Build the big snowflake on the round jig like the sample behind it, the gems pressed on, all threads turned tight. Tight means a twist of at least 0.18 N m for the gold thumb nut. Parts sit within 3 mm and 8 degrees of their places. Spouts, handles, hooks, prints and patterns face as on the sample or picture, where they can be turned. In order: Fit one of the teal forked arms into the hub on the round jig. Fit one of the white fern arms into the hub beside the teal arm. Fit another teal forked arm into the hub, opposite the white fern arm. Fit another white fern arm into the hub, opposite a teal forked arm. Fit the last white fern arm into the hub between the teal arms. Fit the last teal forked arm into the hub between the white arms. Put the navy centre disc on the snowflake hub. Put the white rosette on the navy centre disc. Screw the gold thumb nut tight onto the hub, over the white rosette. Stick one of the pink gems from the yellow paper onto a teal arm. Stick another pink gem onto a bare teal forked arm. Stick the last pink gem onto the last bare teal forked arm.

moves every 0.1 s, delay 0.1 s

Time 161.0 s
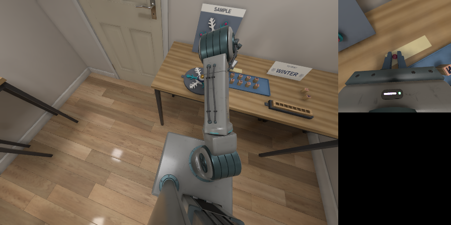C564 R610649422542577548575501434014e539555336 E514563

hold
R500489500
R500477499
R496462498
R489458496
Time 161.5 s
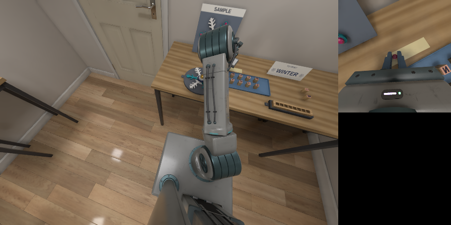C564 R610643422542577548575501434014e536552334 E514563

R473468491
R458484485
R449495482e461487478
R447498482
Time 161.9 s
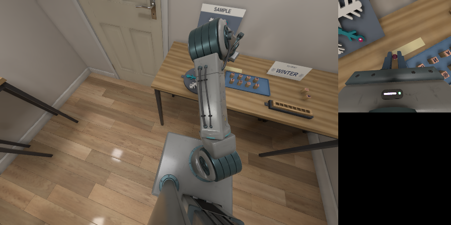C564 R597631418542577549575501434014e522546325 E514563

R448500482499499500500
R447501482
R448501481500499500500
R448501482
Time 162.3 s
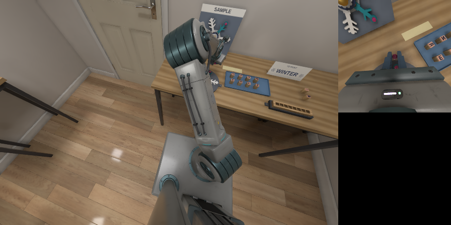C564 R578631411542577549576500435014e510544318 E514563

R448500482
R447500482
R448501482500499500500
R450503483e468509470
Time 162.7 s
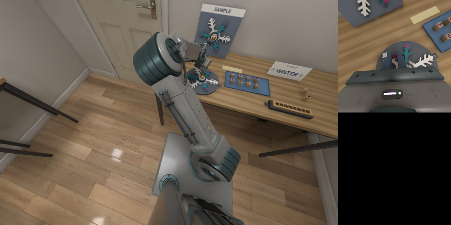C564 R553631403541576549576500435014e489547303 E514563

R459509485
R469516489
R481521494
R491521497
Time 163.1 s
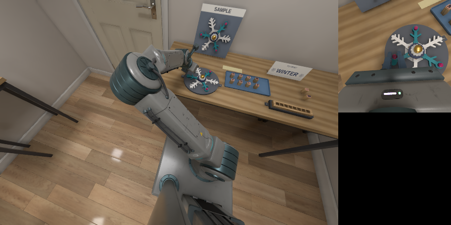C564 R537635397541576550577500436014e479552296 E514563

R497514499
R500505500
hold
hold
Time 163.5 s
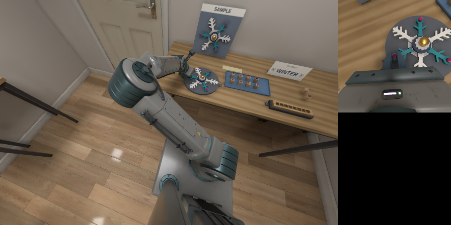C564 R536640396541576550577500436014e479553297 E514563

hold
R501504500
R501508500
R501509500
R500506500
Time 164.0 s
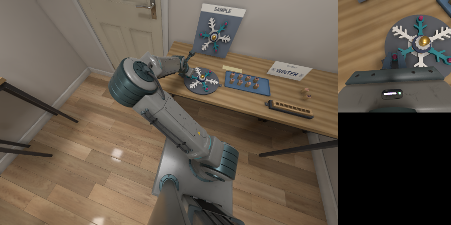C564 R536642396541576550577500436014e479554298 E514563

R500505500
R500505500
R500503500
hold
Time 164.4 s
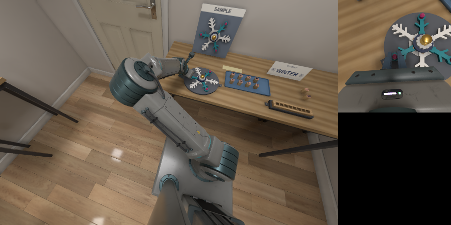C564 R536644397541576550577501436014e479554299 E514563

hold
R500503500499500500512
hold
hold
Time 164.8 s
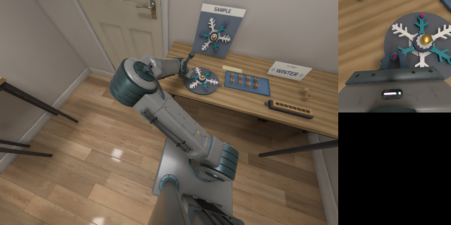C564 R536645396542577549577500436026e479555299 E514563

hold
hold
hold
R500492500
R500483499
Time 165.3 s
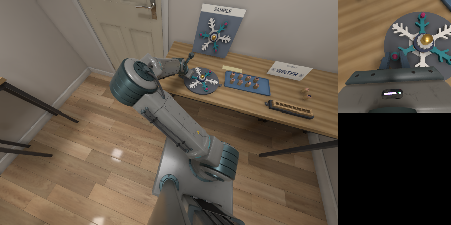C564 R536645397541577549577500436026e479555299 E514563

R502472496
R504467492500500500540
R508467486500500500540
R510472481500500500539
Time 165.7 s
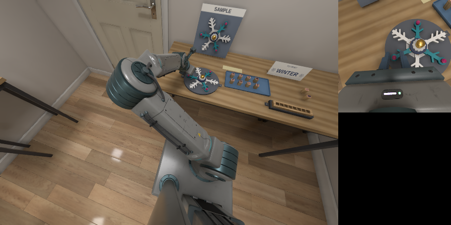C564 R537634395541577549577500436041e479551294 E514563

R510480481
R508488485e501491486
R505495492e498498493
hold
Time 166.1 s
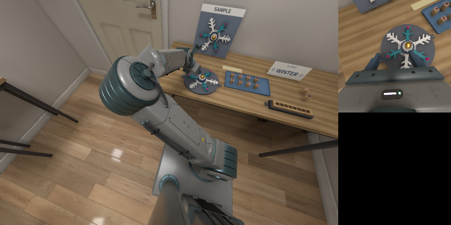C564 R540626388541577550577500436080e481544286 E514563

hold
R500500500
hold
hold
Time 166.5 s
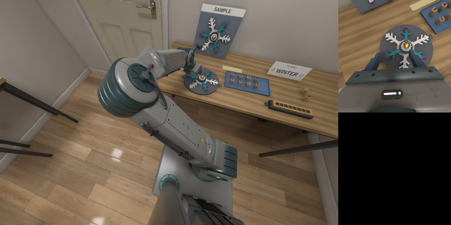C564 R541625387541577549577500436080e481545286 E514563

hold
hold
hold
hold
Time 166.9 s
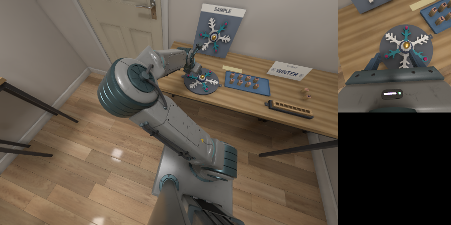C564 R541625387541577549577500436080e481545286 E514563

hold
hold
hold
hold
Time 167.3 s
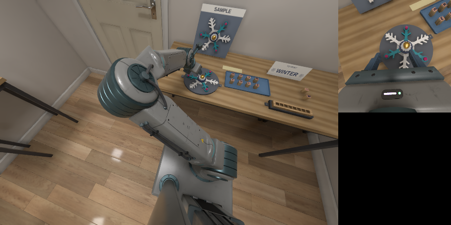C564 R541625387541577549577500436080e481545286 E514563

done
